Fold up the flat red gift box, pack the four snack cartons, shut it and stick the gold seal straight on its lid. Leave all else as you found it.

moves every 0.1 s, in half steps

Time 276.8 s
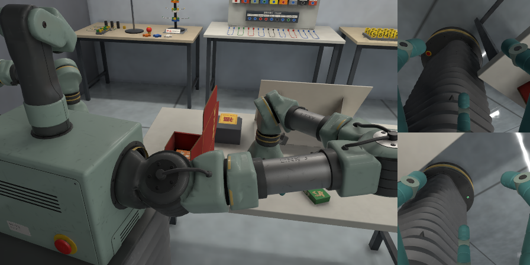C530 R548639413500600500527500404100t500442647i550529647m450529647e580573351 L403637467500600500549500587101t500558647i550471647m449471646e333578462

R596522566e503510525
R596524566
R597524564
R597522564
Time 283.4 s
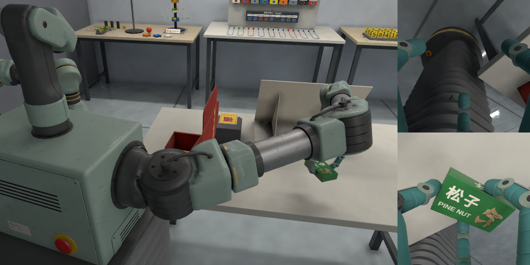C530 R600644447500600500528500404060t500461646i533518646m467518646e576574381 L403637467500600500549500587101t500558647i550471647m449471646e333578462

R498494499
hold
hold
Ri488496497m513496497 B499503497
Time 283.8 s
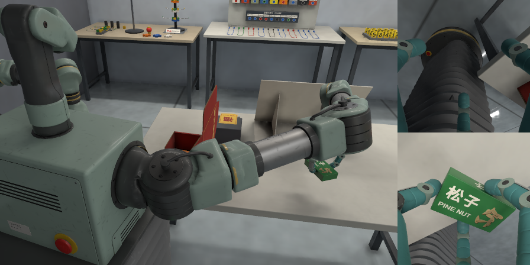C530 R600644447500600500528500404060t500461646i533518646m467518646e576574381 L403637467500600500549500587101t500558647i550471647m449471646e333578462

B498509489
B496520477
B494531464
B491541452
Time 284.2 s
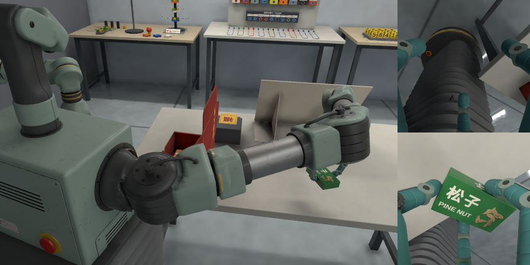C530 R598644436499600500521500402060t500462646i533518646m467519646e570574374 L403637471499600500555501583101t500558647i550471647m449471646e332579468

B490549442
B489557433
B489562426
B489566421
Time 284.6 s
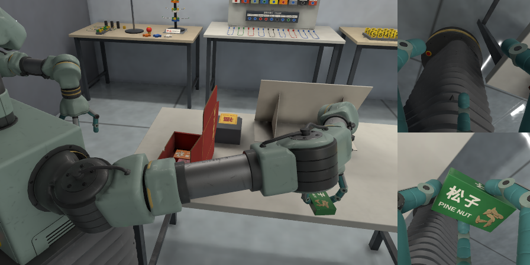C530 R585644407500600500502500400060t500462646i533518646m467519646e548574353 L400637479500600500570500571101t500558647i550471647m449471646e331579489

B489569419
Ri487496497 B489570418
B489568419
B489565422
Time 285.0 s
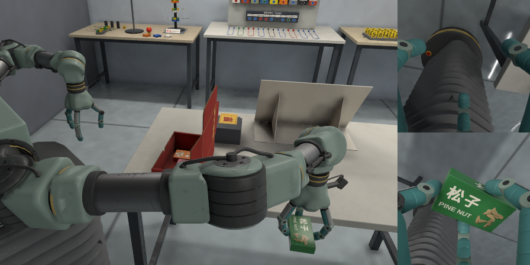C530 R563644378500600500479500402060t500462646i533519646m467519647e515574334 L400637491500600500585500553101t500558647i550471647m449471646e336578516

B489560428
B490554436
B491546445
B492537456
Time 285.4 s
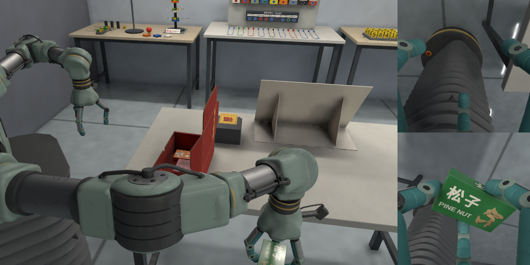C530 R543644359500600500462500408060t500462646i533519646m467519647e486574324 L402637499500600500593500537101t500558647i550471647m449471646e344578536

B494527468
B497516481
B499508491
B501507493
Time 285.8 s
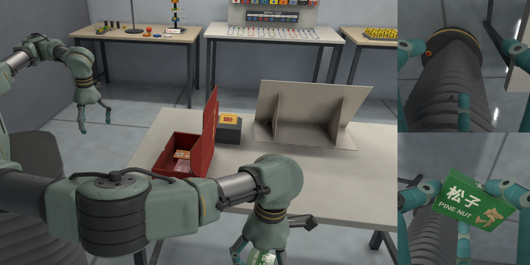C530 R537644355500600500457500410060t500462646i533519646m467519647e475574322 L403637501500600500595500533101t500558647i550471647m449471646e348578543

B503514486
B506524474
L492500508 B509535464
B512544456
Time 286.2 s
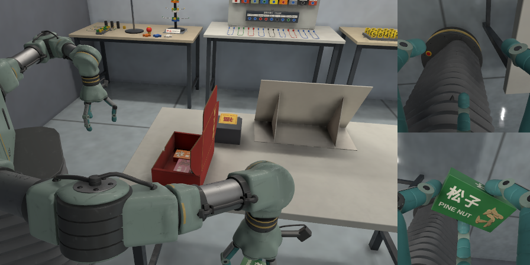C530 R530644351500600500450500413060t500462646i533519646m467519647e468574323 L409637507500600500597500525101t500558647i550471647m449471646e354579552

B514552449
Rt500506499i486496497m513496497 B515557442
B517562435
B519566431
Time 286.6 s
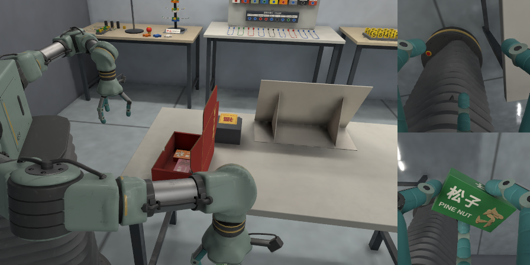C530 R514644347500600500436500423060t500462646i533519647m467519647e449574330 L421637521500600500600500508101t500558647i550471647m449471646e374579574

B520569428
B521570427
B521571427
B520570429
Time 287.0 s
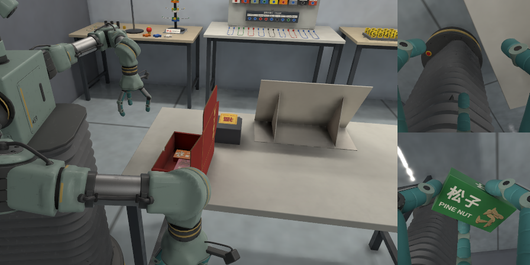C530 R494644345500600500422500438060t500462646i533519647m467519647e427574341 L439637535500600500599500487101t500558647i550471647m449471646e404578596

B519566432
B518561436
B516556441
B513550448
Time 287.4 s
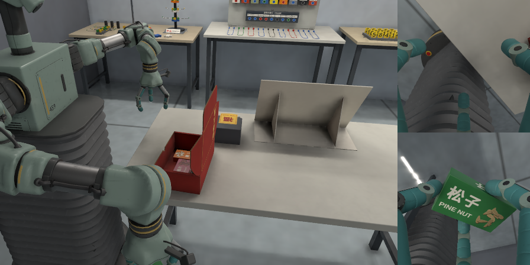C530 R477644347500600500412500453060t500462646i533519647m467519647e410574356 L457637544499600500595500470101t500558647i550471647m449471646e434578610

B511543457
B509534466
B506525475
B503515484
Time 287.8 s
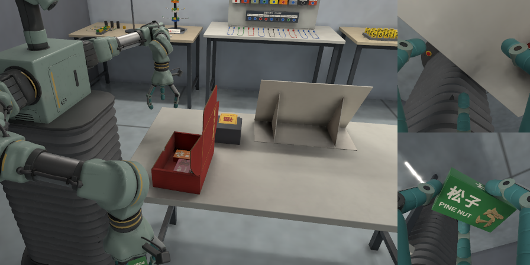C530 R469644350500600500408500461060t500462646i532519647m467519647e401574365 L467637548499600500592500461101t500558647i550471647m449471646e452578616

hold
hold
hold
hold
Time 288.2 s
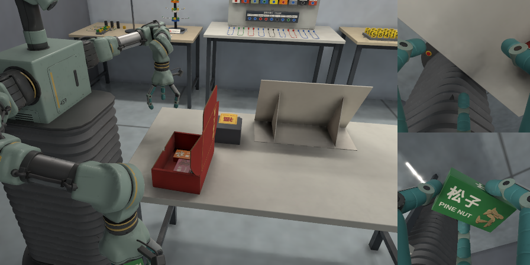C530 R468644349500600500408500462060t500462646i532519647m467519647e400574366 L466637547500600500592500461101t500558647i550471647m449471646e454578616

Rt500505499m514497497
hold
hold
Ri486496496
hold
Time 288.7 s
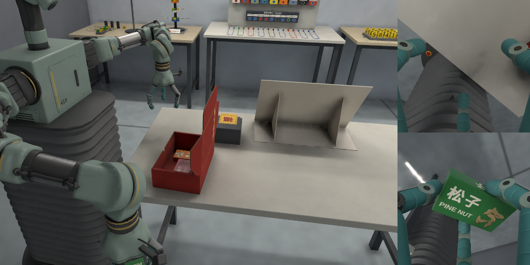C530 R468644349500600500408500461060t500462646i533519647m467520647e400574366 L467637547500600500592500461101t500558647i550471647m449471646e454578616

Rt500504499
hold
hold
R502494546500506500500
